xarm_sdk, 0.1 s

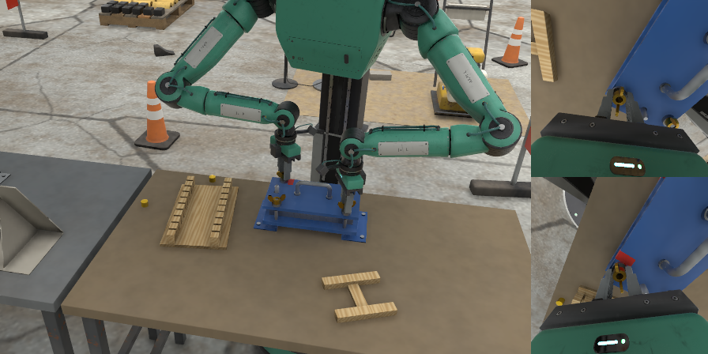R 269 -60 972, 0 0 -100, 56 83 0, 23. L 350 175 971, 0 0 -100, -81 -59 0, 23. Base. Camera 1626 506 1879, -77 -36 -53, -43 90 1
right.set_servo_cartesian([269.0, -59.7, 971.7, 179.9, 0.0, 146.0])
right.set_gripper_position(178)
left.set_servo_cartesian([349.7, 175.5, 971.2, -179.9, 0.0, -54.0])
left.set_gripper_position(177)
base.move(0.0, 0.0, 0.0)

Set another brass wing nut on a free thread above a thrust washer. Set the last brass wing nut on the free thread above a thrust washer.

right.set_servo_cartesian([269.2, -59.8, 969.2, 179.8, 0.0, 146.0])
right.set_gripper_position(1)
left.set_servo_cartesian([348.8, 175.0, 969.4, -180.0, 0.0, -79.5])
left.set_gripper_position(0)
base.move(-0.1, -0.1, 0.0)
